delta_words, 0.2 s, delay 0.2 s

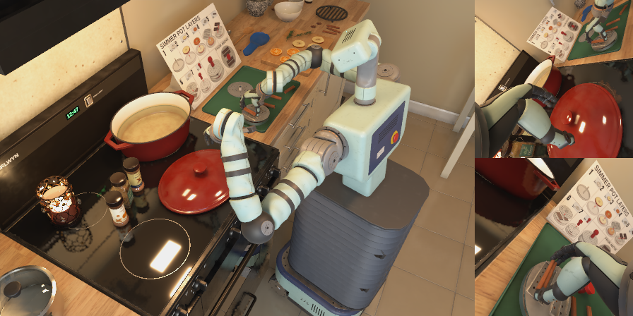R 58 1028 1274, 1 100 0, -75 0 66, 58, tips 13 5 105, 20 75 105, 5 75 105. L -60 890 912, 0 100 0, 54 0 -84, 62, tips 13 -2 104, 20 -77 106, 5 -76 105. Base. Camera 1996, 0 71 70, 100 -1 0

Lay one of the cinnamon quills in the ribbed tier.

R down 14 near 1 tipaway 0 open 2t500499500i500501500m500501500 L right 0t501501501i500500500m500500500 B500500500
